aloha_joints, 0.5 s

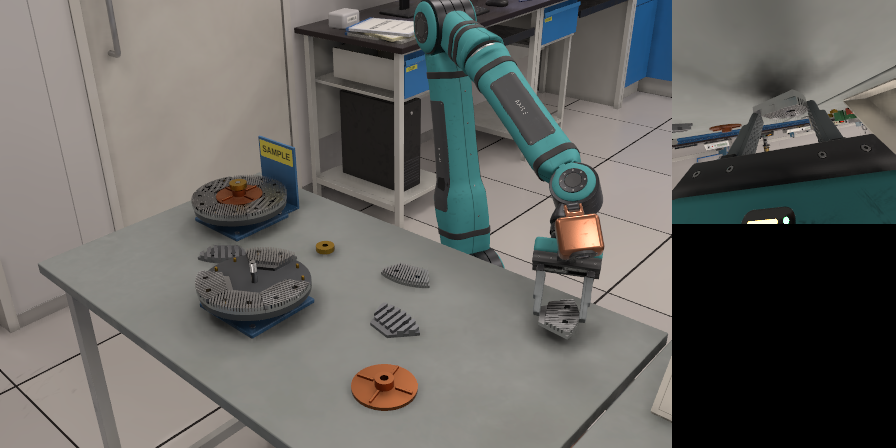R joints -55 -21 136 -59 36 80, 429 328 38, 76 20 -62, -26 97 0, 62. Camera 1467 632 753, -72 -52 -46, -57 82 -4
[-0.957, -0.368, 2.380, -1.028, 0.625, 1.405, 0.56]

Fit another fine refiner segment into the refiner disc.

[-0.618, -0.498, 2.399, -0.500, 0.394, 0.609, 0.47]
